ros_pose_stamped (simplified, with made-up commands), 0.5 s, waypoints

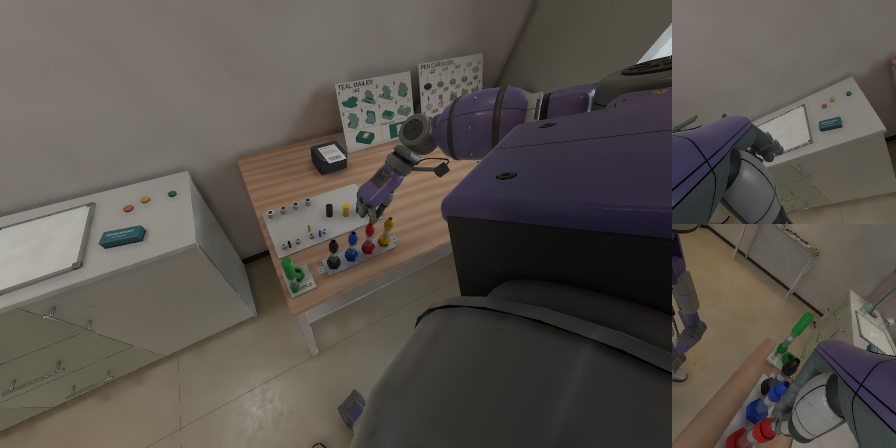R 306 -393 138, -1 0 -100, 26 97 0, 0, tips 14 39 125, 18 48 125, 6 44 71, -10 41 63. L 447 265 445, 0 0 -100, -100 0 0, 96, tips 15 12 123, 21 -106 124, 4 -106 125, -13 -107 122. Base. Head -45 50. Camera 104 -54 577, 45 -45 -77, -71 -71 0
right_pose: {position: {x: 0.3063, y: -0.3934, z: 0.1381}, orientation: {x: -0.130, y: -0.992, z: 0.000, w: 0.005}}
right_gripper: {position: 0.0000}
right_thumb: {thumb_x: 0.0136, thumb_y: 0.0388, thumb_z: 0.1248}
right_index: {index_x: 0.0178, index_y: 0.0483, index_z: 0.1246}
right_middle: {middle_x: 0.0064, middle_y: 0.0436, middle_z: 0.0712}
right_ring: {ring_x: -0.0099, ring_y: 0.0408, ring_z: 0.0632}
left_pose: {position: {x: 0.4465, y: 0.2645, z: 0.4449}, orientation: {x: -0.707, y: 0.707, z: -0.001, w: 0.000}}
left_gripper: {position: 0.0960}
left_thumb: {thumb_x: 0.0151, thumb_y: 0.0120, thumb_z: 0.1231}
left_index: {index_x: 0.0211, index_y: -0.1057, index_z: 0.1242}
left_middle: {middle_x: 0.0040, middle_y: -0.1062, middle_z: 0.1253}
left_ring: {ring_x: -0.0125, ring_y: -0.1069, ring_z: 0.1215}
base: {forward: 0.0000, left: 0.0000, turn_left: 0.000}
head: {pan: -0.785, tilt: 0.873}

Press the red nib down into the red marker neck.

right_pose: {position: {x: 0.2929, y: -0.3857, z: 0.1515}, orientation: {x: -0.130, y: -0.992, z: 0.000, w: 0.004}}
right_thumb: {thumb_x: 0.0154, thumb_y: 0.0435, thumb_z: 0.1239}
right_index: {index_x: 0.0174, index_y: 0.0494, index_z: 0.1246}
right_middle: {middle_x: 0.0064, middle_y: 0.0436, middle_z: 0.0728}
right_ring: {ring_x: -0.0099, ring_y: 0.0408, ring_z: 0.0636}
left_pose: {position: {x: 0.4466, y: 0.2645, z: 0.4449}, orientation: {x: -0.707, y: 0.707, z: -0.001, w: 0.000}}
